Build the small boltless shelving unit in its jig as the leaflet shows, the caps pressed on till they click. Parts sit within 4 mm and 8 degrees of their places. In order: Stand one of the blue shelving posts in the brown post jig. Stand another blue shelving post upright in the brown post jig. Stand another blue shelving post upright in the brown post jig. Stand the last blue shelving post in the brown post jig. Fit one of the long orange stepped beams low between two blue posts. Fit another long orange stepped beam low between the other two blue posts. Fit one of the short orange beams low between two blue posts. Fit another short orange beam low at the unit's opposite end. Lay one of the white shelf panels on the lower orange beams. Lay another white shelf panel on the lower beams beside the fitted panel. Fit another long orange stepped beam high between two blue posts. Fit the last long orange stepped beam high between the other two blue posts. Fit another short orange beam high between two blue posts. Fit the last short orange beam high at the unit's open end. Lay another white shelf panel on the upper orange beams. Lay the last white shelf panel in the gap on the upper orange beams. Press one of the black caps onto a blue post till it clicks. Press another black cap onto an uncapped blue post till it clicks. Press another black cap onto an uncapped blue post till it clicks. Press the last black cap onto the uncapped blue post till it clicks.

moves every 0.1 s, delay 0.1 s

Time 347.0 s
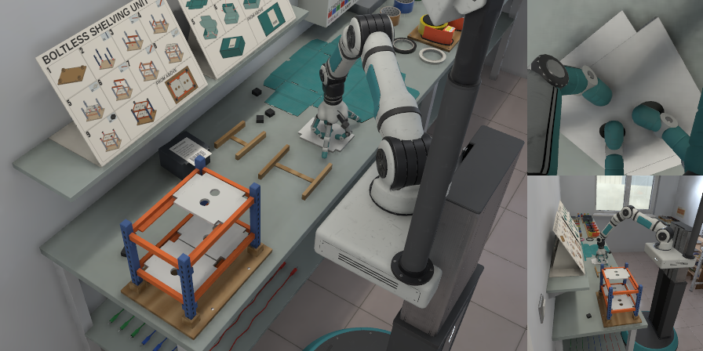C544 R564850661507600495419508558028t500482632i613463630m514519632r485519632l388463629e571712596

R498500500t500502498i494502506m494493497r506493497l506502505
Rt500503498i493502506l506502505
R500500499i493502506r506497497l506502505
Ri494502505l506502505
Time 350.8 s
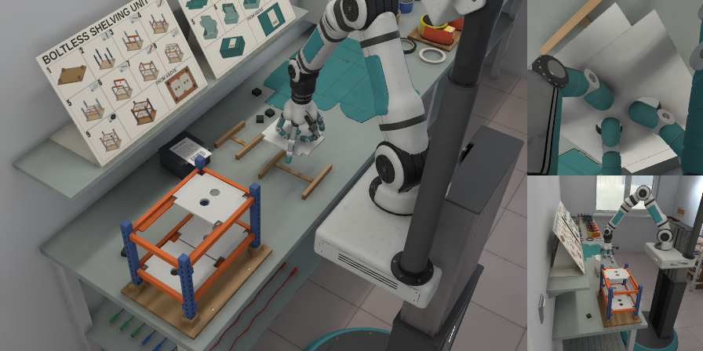C544 R529810611498600498419500559021t500484629i600467640m514513632r485513632l411471645e561667557

R477477466
R478477466
R477477466
R477477466499500501500
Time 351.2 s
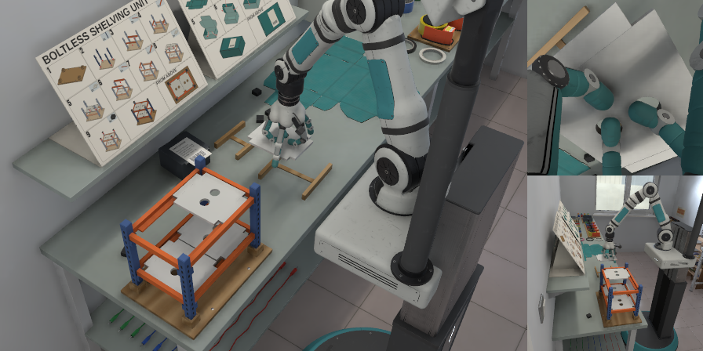C544 R519801596498600497419500559021t500484629i600467640m514513632r485513632l411471645e562661545

R477477465
R478477466
R478477466498500501500
R478478466
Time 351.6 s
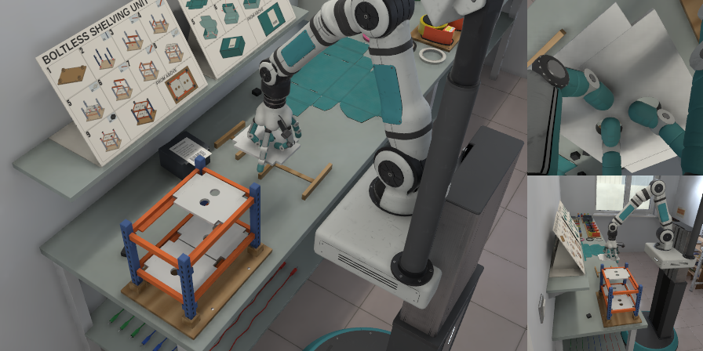C544 R509791581497600496419500559021t500484629i600467640m514513632r485513632l411471645e564657534

R477478466
R477478466
R477479465
R477481465
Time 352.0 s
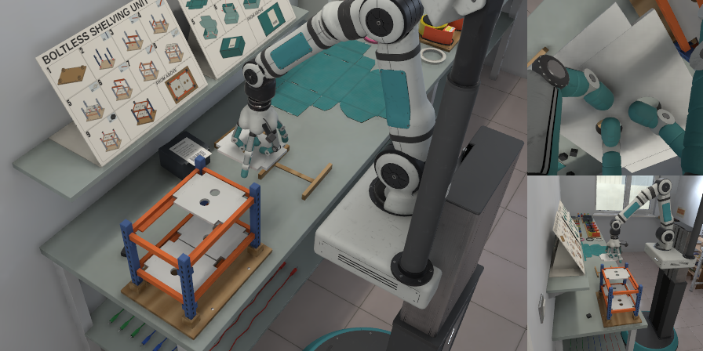C544 R499782566497600496419500559021t500484629i600467640m514513632r485513632l411471645e567655526

R477483464
R476486464
R475489463
R474491463500500500500
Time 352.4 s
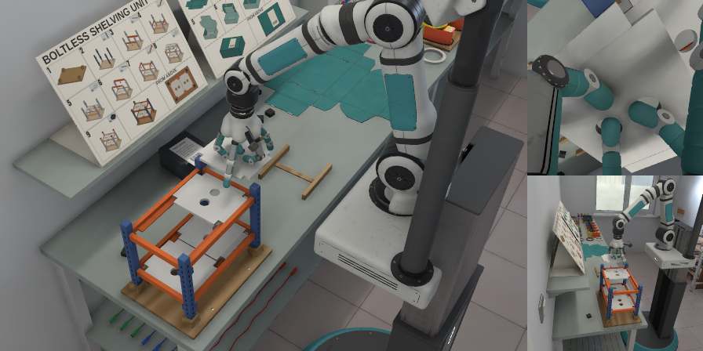C544 R488777550497600496419500559021t500484629i600467640m514513632r485513632l411471645e567655522

R474493462500500499500
R474494462500500499500
R475495462501500500500
R475494463501500500500
